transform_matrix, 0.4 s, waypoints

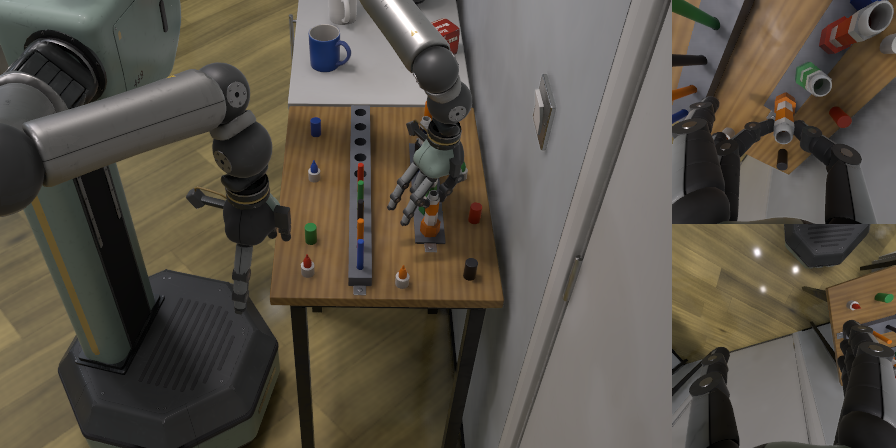R 418 -301 261, 0 0 -100, 0 100 0, 126, tips 0 -75 145, 23 74 147, 0 74 147, -23 74 147. L 636 71 99, -3 -1 -100, 72 69 -3, 16, tips 0 18 144, 23 -79 145, 0 -16 146, -23 -78 145. Base. Camera 734 -1008 1156, -18 66 -73, 97 25 -1
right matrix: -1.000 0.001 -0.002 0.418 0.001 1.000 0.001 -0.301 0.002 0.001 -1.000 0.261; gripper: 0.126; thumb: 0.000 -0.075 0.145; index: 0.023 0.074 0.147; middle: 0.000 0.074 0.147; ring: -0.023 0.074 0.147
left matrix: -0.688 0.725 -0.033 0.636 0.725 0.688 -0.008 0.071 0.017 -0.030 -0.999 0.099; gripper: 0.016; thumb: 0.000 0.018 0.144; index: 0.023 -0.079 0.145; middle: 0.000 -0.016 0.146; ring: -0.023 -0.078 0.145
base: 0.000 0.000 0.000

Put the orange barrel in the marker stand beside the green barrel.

right matrix: -1.000 0.001 -0.001 0.418 0.001 1.000 0.000 -0.301 0.001 0.000 -1.000 0.261
left matrix: -0.688 0.725 -0.023 0.636 0.725 0.688 -0.001 0.072 0.016 -0.017 -1.000 0.087; gripper: 0.002; thumb: 0.000 0.000 0.136; index: 0.023 -0.078 0.145; middle: 0.000 0.010 0.133
base: 0.000 0.000 -0.001
